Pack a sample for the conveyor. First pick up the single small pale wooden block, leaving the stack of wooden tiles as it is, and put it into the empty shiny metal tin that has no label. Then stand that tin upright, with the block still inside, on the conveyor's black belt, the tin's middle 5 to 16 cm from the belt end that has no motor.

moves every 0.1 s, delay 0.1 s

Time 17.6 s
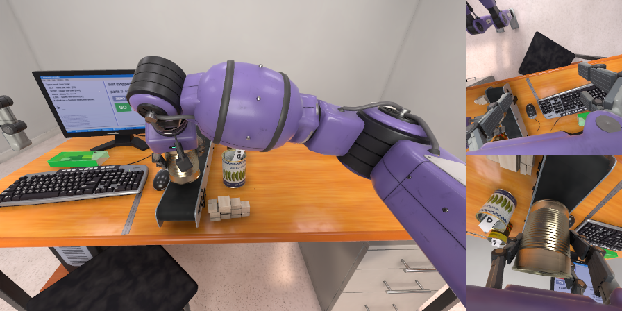C531 R465565357486576563402500478081e556536315 L402537312500600500400500497128e370513244

hold
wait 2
R500500500
R500502500
R499507501
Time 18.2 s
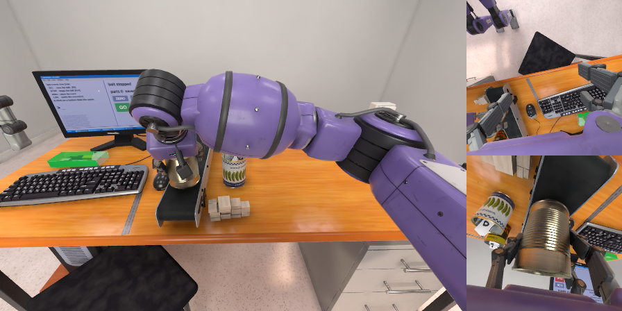C531 R465568356486576563402500478081e557538315 L402537312500600500400500497128e370514244

R499509501
R500508501
R500505500500500500527
L500500500
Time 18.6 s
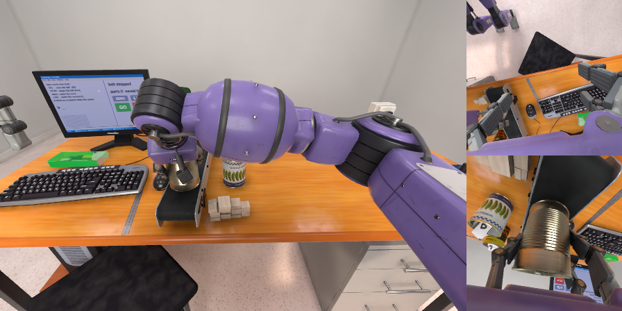C531 R465571357486577563402500478081e557539315 L402537312500600500400500497128e370513244

hold
R500502500
hold
hold
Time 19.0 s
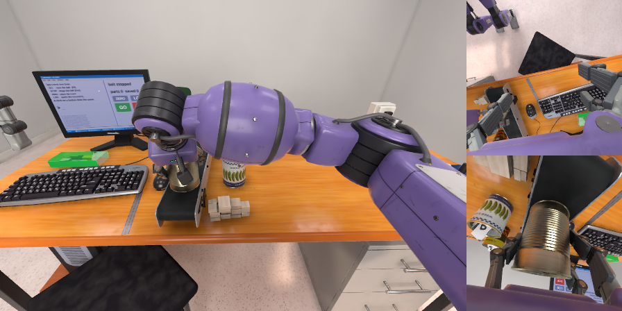C531 R465572357486577563402500478097e557540315 L402537312500600500400500497128e370514244

hold
hold
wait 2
R500485500499500500500
R500469500497500500500
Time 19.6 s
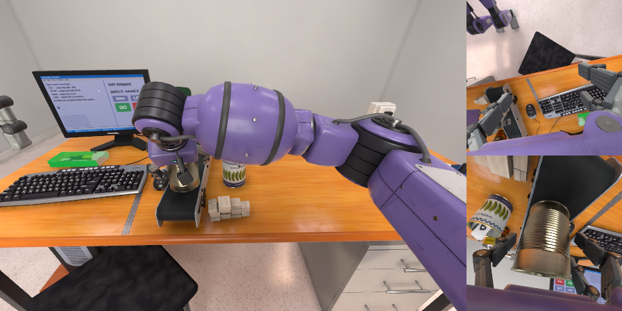C531 R465572357486577563402500478108e557540315 L402537312500600500400500497128e370514244

R500460499492500498500 L500500500
R500460499487500497500
R500463499484500497500
R500468499483500496500
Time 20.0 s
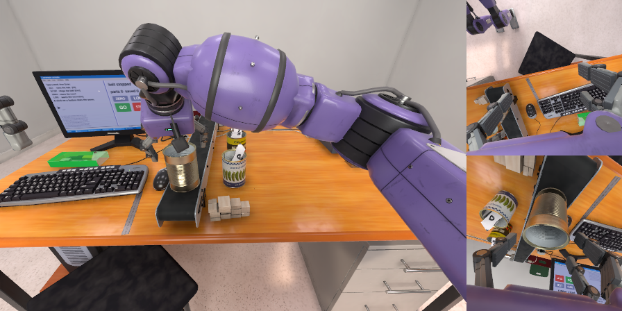C531 R465554357488585551403500478108e551526315 L402537312500600500400500497128e370514244

R500469499483500496500e477465494
R500470498483500496500e477459490
R500471498484500496500e475463488
R500473498486500497500e473469488
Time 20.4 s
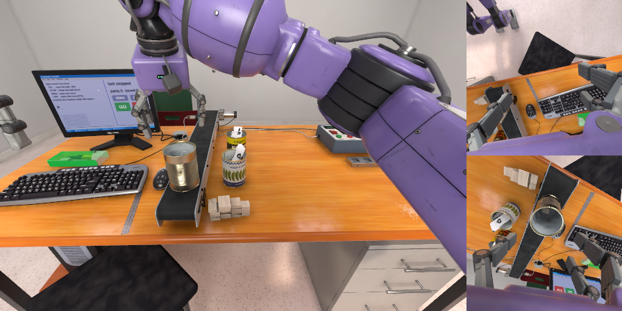C531 R465542356494596529403501477108e543514312 L402537312500600500400500497128e370513244

R500479500488501498500e474479489
R500482501491501498500
R500490500
R500497500500500500500
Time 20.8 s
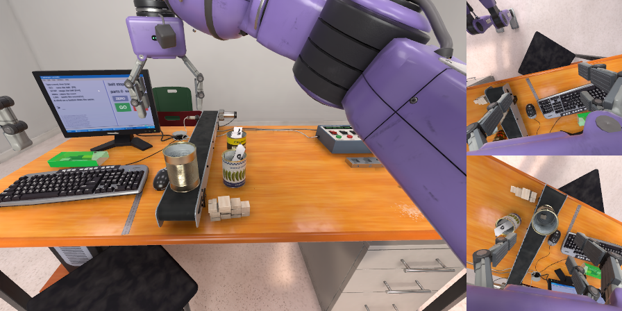C531 R465531355498600509403500477108e530503306 L402537312500600500400500497128e370513244

hold
hold
R500500500
hold
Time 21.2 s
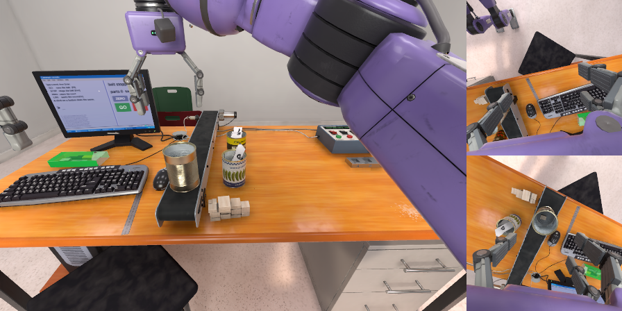C531 R465531355498600509403500477108e530504306 L402537312500600500400500497128e370514244

hold
hold
hold
hold
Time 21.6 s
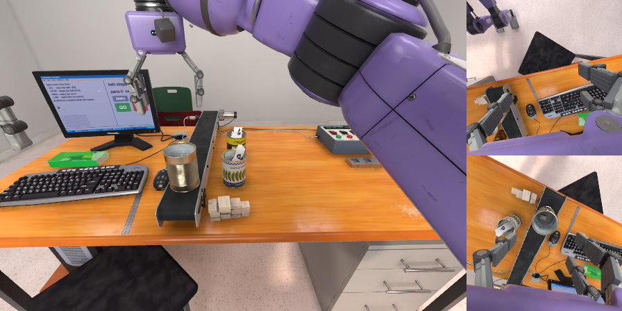C531 R465531355498600509403500477108e530504306 L402537312500600500400500497128e370514244

hold
hold
hold
hold
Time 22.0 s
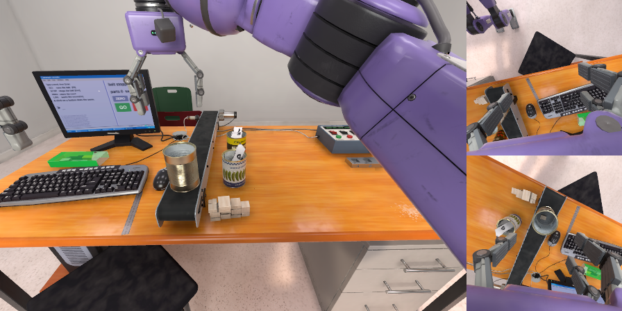C531 R465531355498600509403500477108e530504306 L402537312500600500400500497128e370514244

done
